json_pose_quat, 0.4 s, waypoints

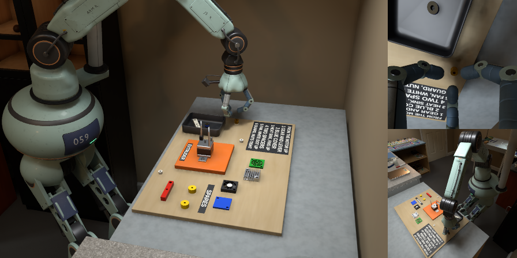R 402 364 54, 1 -1 -100, -16 99 -1, 28, tips 0 -22 133, 19 11 132, -19 11 133. Base. Camera 1110 -698 717, -56 67 -49, 78 63 -3
{"arm": {"position": [0.402, 0.364, 0.054], "rotation": [0.003, -0.079, 0.997, -0.004], "gripper": 0.028, "thumb": [0.000, -0.022, 0.133], "index": [0.019, 0.011, 0.132], "middle": [-0.019, 0.011, 0.133]}, "base": [0.000, 0.000, 0.000]}

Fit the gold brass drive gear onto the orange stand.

{"arm": {"position": [0.413, 0.378, 0.036], "rotation": [0.005, -0.054, 0.999, 0.001], "index": [0.019, 0.011, 0.133]}}
